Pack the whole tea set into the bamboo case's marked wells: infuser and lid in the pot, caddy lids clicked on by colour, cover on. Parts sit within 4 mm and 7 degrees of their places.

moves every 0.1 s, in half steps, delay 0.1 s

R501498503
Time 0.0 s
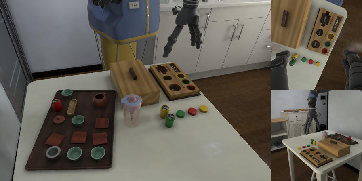C539 R555598454499600500583500555152t500408677i515590678m485590678e449484460

B500500494
B501500480
R498496504 B502500462
B502500448
B502500442
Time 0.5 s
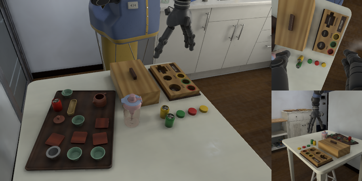C539 R539598448499600500589501546152t500408677i515590678m485590678e433484464

B502500443
B501500453
B501500469
hold
hold
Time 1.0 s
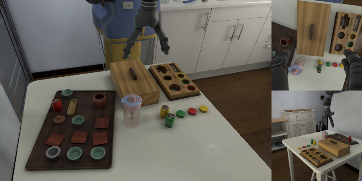C539 R514598442500600500594500533152t500408677i515590678m485590678e413484473

hold
hold
R497482503500498500500
R492472499500494500500t500504500i500496500m500496500
R479474494500484500500t500512500i500488500m500488500
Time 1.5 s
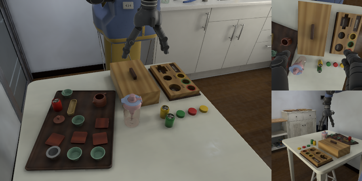C539 R513595442500600501593500537152t500411677i515588678m485588678e412483474

R466488488500472500500
R458502485500466500500t500510499i500489499m500489499
R458510485500464500500t500499500i500509499m500509499e469504507
R460516486498464499500t500488500i500510501m500510501e474504507
R464518488497464501500t500489501
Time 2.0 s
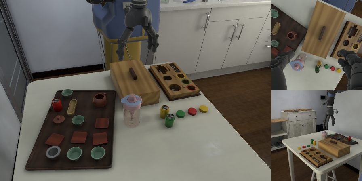C539 R503596438500600501579499562147t500416677i515586678m485586678e404483477

R464520488499464502500t500492500i500505500m500505500
R467518486500464500500
R467520486498464499500
R466520488498464499500t500504500i500496500m500496500
R465520490499464502500t500512500i500488500m500488500e473524493
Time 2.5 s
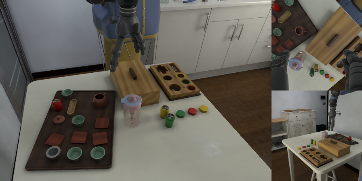C539 R493603433500600500550499586152t500411677i515587679m485587679e397486477

R467520491499464502500e469536487
R468520489500464500500t500509499i500490499m500490499e470534490
R466522488500464500500t500507499i500490499m500490499
R466520488500464500500t500506499i500489499m500489499
R468520489497464501500t500506500i500488500m500488500
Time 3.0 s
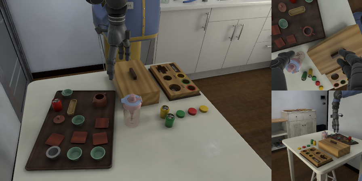C539 R483609430500600501518499598120t500426677i515569678m485569678e389492476

R466522488497464501500t500507500i500488500m500488500
R466522488500464500500t500507500i500487500m500487500e472528495
R466522488500464500500t500508500i500488500m500488500e465542490
R462524487498464499500t500509500i500488500m500488500e466538493
R460524486497464501500t500509500i500489500m500489500
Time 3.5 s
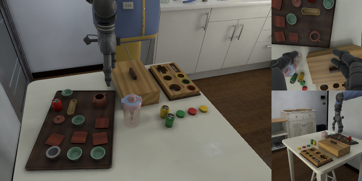C539 R475616426500600501488499599094t500436677i515553678m485553678e382499475

R460526486499466502500t500509500i500495500m500495500
R462542487500468500500t500510500i500495500m500495500e473538493
R465558486500472500500t500510500e466564484
R473566491498480499500t500510500i500498500m500498500e473564481
R484564496497490501500t500505500i500494500m500494500
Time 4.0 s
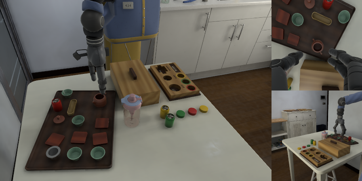C539 R465629422500600501461499592072t500450677i515545678m485545678e375510473

R496546500497496501500i500499500m500499500
R501530503t500506499i500495499m500495499
R500512504t500502500i500502500m500502500
hold
hold
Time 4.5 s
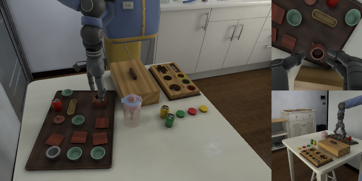C539 R464637422500600500459500591066t500455677i515543678m485543678e374514471

Rt500499500
hold
hold
R503496503
R503494503
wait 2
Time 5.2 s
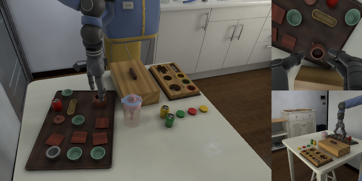C539 R464637422500600500460500591067t500454677i515544678m485544678e374514471

hold
R503508503
R506520507e496532488
R506532507e494548483
R505536504t500504500i500496500m500496500e496544483
R503528503t500505500i500495500m500495500
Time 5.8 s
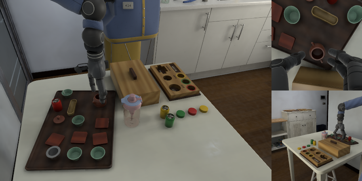C539 R465642423500600500460500591067t500454677i515544678m485544678e374520468

R505518504t500505500
R503506503500500500500
Rt500501500i500499500m500499500
hold
Rt500504500i500496500m500496500
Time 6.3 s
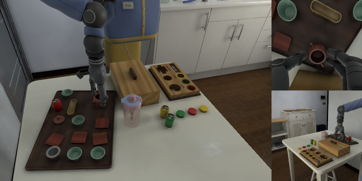C539 R465646423500600500460500591057t500459677i515539678m485539678e374522468

Rt500505500i500495500m500495500
Rt500505500i500495500m500495500
Rt500501500i500501500m500495500
Rt500503500i500498500m500499500
Rt500507498i500495499m500497499
Rt500511497i500492498m500494498
Ri500492498m500493498
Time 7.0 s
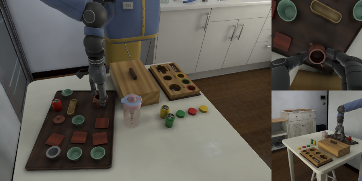C539 R465646423500600500460500591050t500463677i515537678m485536678e374522468

R501494503t500510498i500491499m500492499
R501480503
R503462503
R510436506500504500500i500491498
R520416508500510500500e508464512
